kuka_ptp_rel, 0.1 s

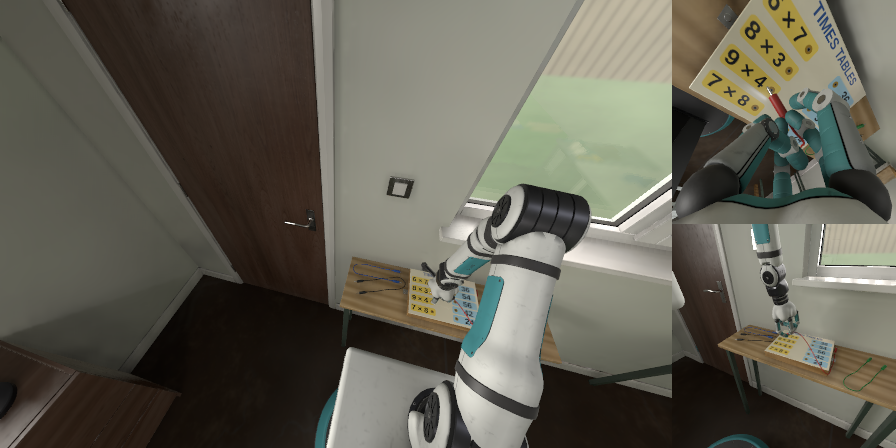R joints 9 47 120 80 -8 8, 530 -105 127, 23 -17 -96, -15 -98 14, 15, tips 0 28 100, 23 -8 147, 8 4 144, -8 4 143, -23 -8 147. Torso joints 871. Base. Camera 19 206 1016, 65 17 -74, 25 -97 0

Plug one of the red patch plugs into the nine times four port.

PTP_REL {A1 -1.43, A2 0.46, A3 0.32, A4 -3.21, A5 -3.17, A6 1.72}
GRIP(0.0)
